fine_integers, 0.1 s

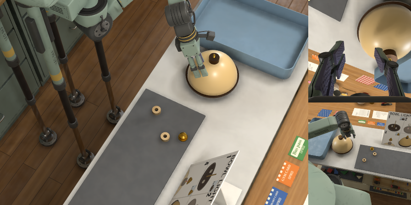R 646 23 1003, 34 3 -94, -44 89 -14, 56. Camera 1048 -917 2452, -28 44 -86, 87 49 -4
64616,2319,100319,-6721,27123,-824,5576

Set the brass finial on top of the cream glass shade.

64717,-3283,98919,-8905,26684,-1925,5578
